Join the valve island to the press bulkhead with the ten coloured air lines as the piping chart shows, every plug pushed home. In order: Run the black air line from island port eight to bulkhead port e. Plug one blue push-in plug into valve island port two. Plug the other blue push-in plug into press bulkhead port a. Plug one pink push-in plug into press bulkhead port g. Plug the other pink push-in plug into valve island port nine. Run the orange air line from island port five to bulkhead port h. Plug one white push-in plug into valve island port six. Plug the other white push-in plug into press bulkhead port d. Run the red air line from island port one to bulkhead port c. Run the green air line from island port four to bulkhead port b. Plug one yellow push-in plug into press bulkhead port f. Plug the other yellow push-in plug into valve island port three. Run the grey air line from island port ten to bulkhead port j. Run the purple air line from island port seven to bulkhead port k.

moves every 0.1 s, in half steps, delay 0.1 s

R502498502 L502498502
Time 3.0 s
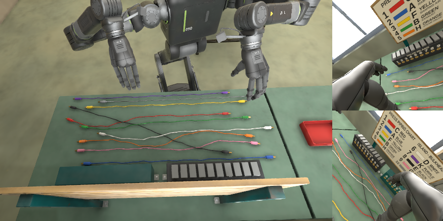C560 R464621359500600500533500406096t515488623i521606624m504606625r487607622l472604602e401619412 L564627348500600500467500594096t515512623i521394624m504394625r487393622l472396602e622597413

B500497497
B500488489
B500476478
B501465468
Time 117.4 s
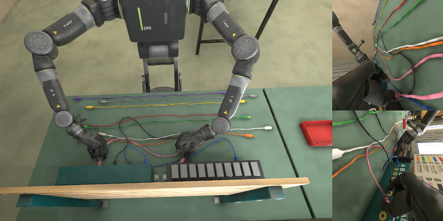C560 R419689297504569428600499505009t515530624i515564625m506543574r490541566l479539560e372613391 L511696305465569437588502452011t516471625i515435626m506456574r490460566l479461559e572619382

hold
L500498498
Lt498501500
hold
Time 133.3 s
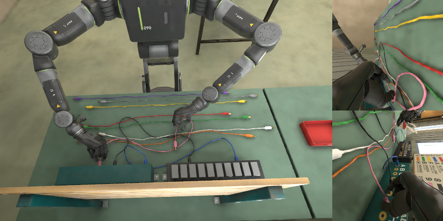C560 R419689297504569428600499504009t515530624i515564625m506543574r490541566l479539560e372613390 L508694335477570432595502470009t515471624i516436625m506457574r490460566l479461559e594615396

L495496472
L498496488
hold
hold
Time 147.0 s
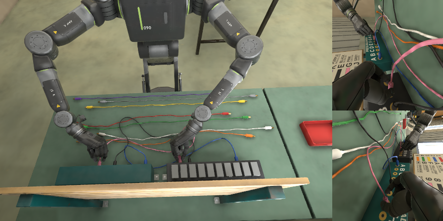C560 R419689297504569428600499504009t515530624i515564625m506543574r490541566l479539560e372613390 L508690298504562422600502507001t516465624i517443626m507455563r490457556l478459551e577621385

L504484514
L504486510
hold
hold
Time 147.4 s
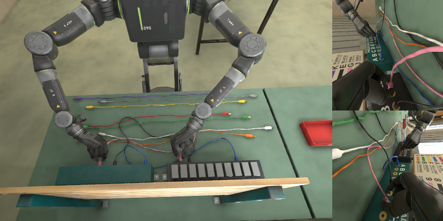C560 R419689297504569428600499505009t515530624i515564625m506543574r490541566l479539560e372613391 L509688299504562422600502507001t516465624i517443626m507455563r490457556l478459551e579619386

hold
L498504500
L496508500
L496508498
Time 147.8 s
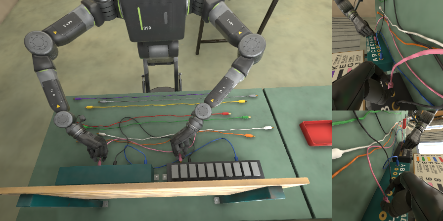C560 R419689297504569428600499505009t515530624i515564625m506543574r490541566l479539560e372613391 L508689299504562422600502507001t516465624i517443626m507455563r490457556l478459551e579619386

L498504494
L500500492
L500498494
hold
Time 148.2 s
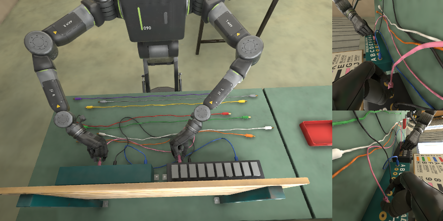C560 R419689297504569428600499505009t515530624i515564625m506543574r490541566l479539560e372613391 L508690298504562422600502507001t516465624i517443626m507455563r490457556l478459551e577621385

hold
hold
hold
L502498496
L502498494
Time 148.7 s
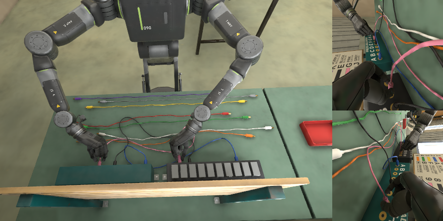C560 R419689297504569428600499505009t515530624i515564625m506543574r490541566l479539560e372613391 L508690298504562422600502507001t516465624i517443626m507455563r490457556l478459551e577621385

hold
hold
L502496502
L504496510
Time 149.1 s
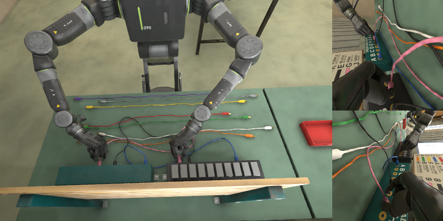C560 R419689297504569428600499505009t515530624i515564625m506543574r490541566l479539560e372613391 L507690297504562422600502506001t517465624i517443625m507455563r490457556l478459551e576621385

L504490512
L504486512502500500500
L506486508
hold
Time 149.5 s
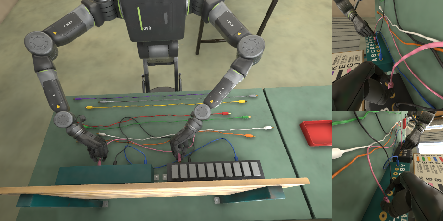C560 R419689297504569428600499505009t515530624i515564625m506543574r490541566l479539560e372613391 L508688299504562422600502507001t516465624i517443626m507455563r490457556l478459551e578619385

hold
hold
L504502498498500500500
L506504496
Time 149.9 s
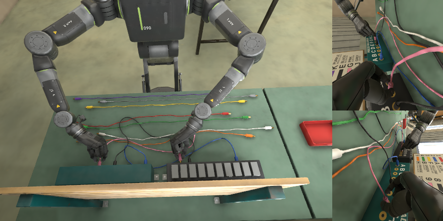C560 R419689297504569428600499504009t515530624i515564625m506543574r490541566l479539560e372613391 L508688299504563422600502507001t516465624i517443626m507455563r490457556l478459551e578619386

L508504496
L504502496
L502502496
hold
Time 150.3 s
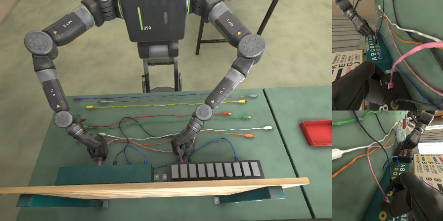C560 R419689297504569428600499505009t515530624i515564625m506543574r490541566l479539560e372613391 L509689298504562422600502507001t516465624i517443626m507455563r490457556l478459551e578620386

L502498498
hold
hold
hold
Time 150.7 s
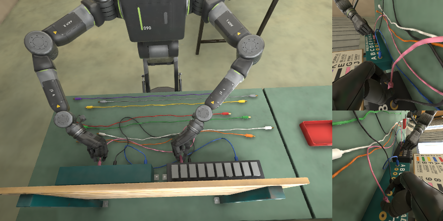C560 R419689297504569428600499505009t515530624i515564625m506543574r490541566l479539560e372613391 L509689297504562422600502507001t516465624i517443626m507455563r490457556l478459551e578620385

L502498498500506500500
L504498494502512500500
L506496490502510500500
L504496490500504500500
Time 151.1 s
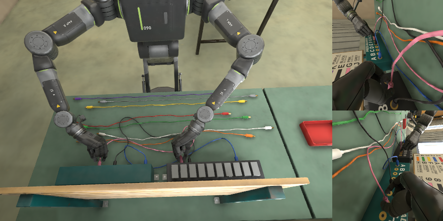C560 R419689297504569428600499505009t515530624i515564625m506543574r490541566l479539560e372613391 L510689297501563422600501503001t516465624i517443626m507455563r490457556l478459551e577619385

L504496488
hold
L502498492
hold
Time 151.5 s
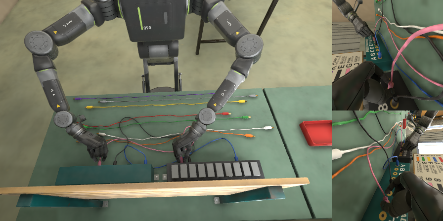C560 R419689297504569428600499504009t515530624i515564625m506543574r490541566l479539560e372613391 L510689296500563422600501501001t517465624i517443626m507455563r490457556l478459551e576619384

hold
hold
L502496498t501479492i503523490
L502498502t501485495i502517493
Lt500495499i500506498
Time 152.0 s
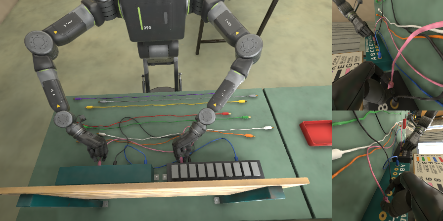C560 R419689297504569428600499504009t515530624i515564625m506543574r490541566l479539560e372613390 L510689296500563422600501501001t517465624i517443626m507455563r490457556l478459551e576619384

L500498502t500501500i500499500
hold
Lt500501500i500498500
Lt500502500i500498500
Lt500503500i500496500
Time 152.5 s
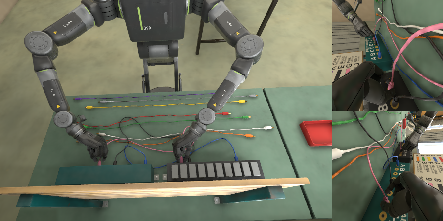C560 R419689297504569428600499505009t515530624i515564625m506543574r490541566l479539560e372613391 L510689296500563422600501501005t517468624i517440626m507455563r490457556l478459551e576619384

Lt500503499i500497500
Lt500501500m500500502r500501502l500501501
Lt499500500i499499500m500501506r500502504l500501504
L502498506502500500500r500501503l501502504
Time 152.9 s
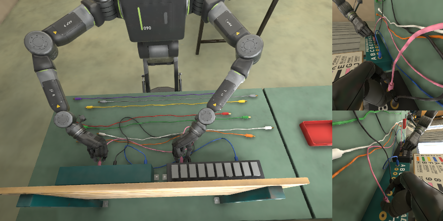C560 R419689297504569428600499505009t515530624i515564625m506543574r490541566l479539560e372613391 L510689295500563422600501501009t517470624i517437626m507455564r490458557l478459551e576619384

L503498528510500500500t499500500m500500505r500501506l500500504
L503498546516500501500t499498500i500503500m500501507r500501507l501501506
L503500536512500500500t499495500i500506500
L502500514506500500500
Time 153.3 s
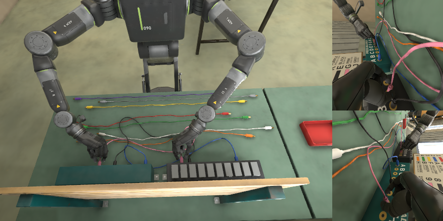C560 R419689297504569428600499505009t515530624i515564625m506543574r490541566l479539560e372613391 L510690300500567426600502501008t516470624i516437626m507456570r490459563l478460556e577614385

Lt499496500i500506500
L500498498t500496500i501506500
L502498498t500496500i501506500
L502498498t500496500i501506499
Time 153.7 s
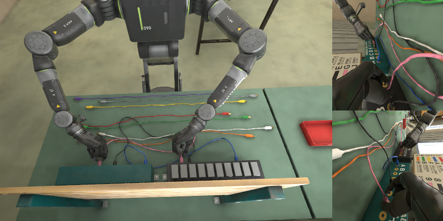C560 R419689297504569428600499504009t515530624i515564625m506543574r490541566l479539560e372613391 L510690302500569428600502501000t515465624i516444626m507457574r490460566l479461560e577613384

L502496494t500496500i501507498
L502494488t500495500
L505494484t500494500i500502500
L505494480t500495498i500505498
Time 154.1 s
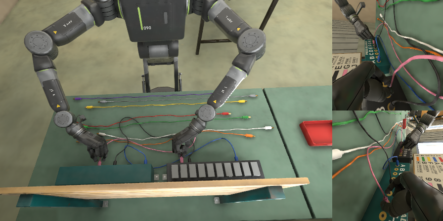C560 R419689297504569428600499504009t515530624i515564625m506543574r490541566l479539560e372613391 L510690301499570428600502501000t515462625i517448626m507457574r490460566l479461560e576613384

L507494478t500489496i501512496m500500498r500500498l500500498
L507492474t500484493i503518493m500500497r500500497l501500497
L507492472t500481493m500500497
L507494474t500482494m500500497r500500497l501499497
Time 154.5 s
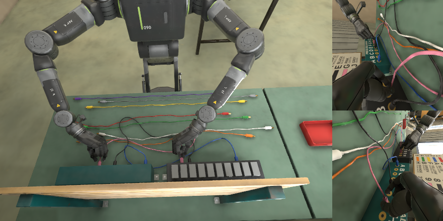C560 R419689298504569428600499504009t515530624i515564625m506543574r490541566l479539560e372613390 L510689299499570429600502501000t517462625i517451625m507457572r490460564l479461558e574612383

Lm500500497r500500497
Lm500500497l500500498
Lm500500497r500500497l500500498
Lm500500497l500500498
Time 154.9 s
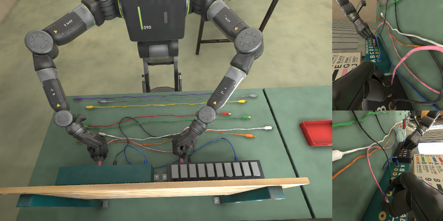C560 R419689298504569428600499505009t515530624i515564625m506543574r490541566l479539560e372613390 L509689299499570429600502501000t517461625i517450625m507457568r490460561l479460555e574612383

Lm500500497r500499497l500499498
L508496486t500483494i503514494m500500497l500499498
L506498502t499484495r500499498
L504500510t499485495i502513495m500499498
Lr499499499l500499499
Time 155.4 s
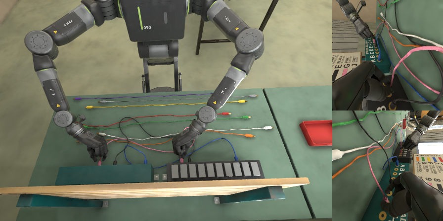C560 R419689297504569428600499504009t515530624i515564625m506543574r490541566l479539560e372613390 L510689300500570428600502501000t517460625i517449625m507457564r490459557l479459552e576612383

Lt499488496i502513495m500499499
Lt499491497i501509497m500499499r499499499
Lt500489496i502510496m500499500r500499499
Lt500487496i502512496
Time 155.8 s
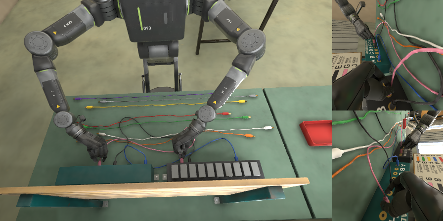C560 R419689297504569428600499504009t515530624i515564625m506543574r490541566l479539560e372613391 L510690300500569428600502501000t516461625i517450625m507455563r490458557l478458551e576612383

Lt500486496i503514495
Lr500499500
L502496504t499492497i501508497m500501502r500500502l500501501
L502496502t497502498i497497499m500500506r500501503l501501503
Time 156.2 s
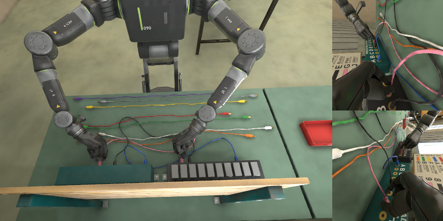C560 R419689297504569428600499505009t515530624i515564625m506543574r490541566l479539560e372613391 L510689300500569428600502501000t518461626i520449626m507455563r490457556l478458551e576612384

Lt497508499i496487501m500502508r500502508l501503506
Lt498509499i496484500m500501508r500501505l501502507
Lt499508500i498489499
Lt500503500i499497499r500500502
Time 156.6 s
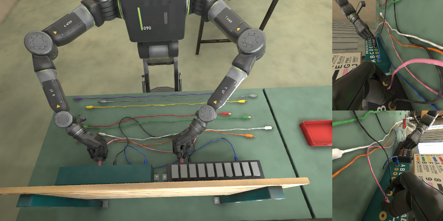C560 R419689297504569428600499505009t515530624i515564625m506543574r490541566l479539560e372613391 L510689300500569428600502501007t515469624i515436626m507457572r490459563l479461558e576612384

Lm499500501r500500502
Li500501500l500500501
R502494504500502500500 L500496504i500501500r500500502
R502490506 L500490506500498500500r500501501
